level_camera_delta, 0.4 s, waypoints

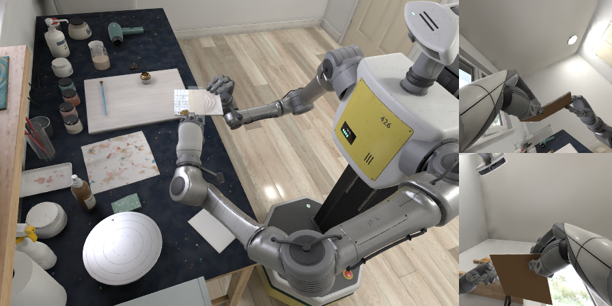R 11 662 818, -50 -37 -78, 28 -92 25, 0, tips 17 40 134, 25 57 136, 7 54 136, -11 52 131. L -40 638 657, -3 37 93, 5 93 -37, 0, tips 17 -43 135, 18 -56 136, 7 -49 68, -11 -47 60. Camera 927, 7 76 64, 100 -9 0

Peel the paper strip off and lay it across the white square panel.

R500500500500500500500t494520492i497486494m499494497r501496498 L500498500t503479492i504521491m500501501r500500500
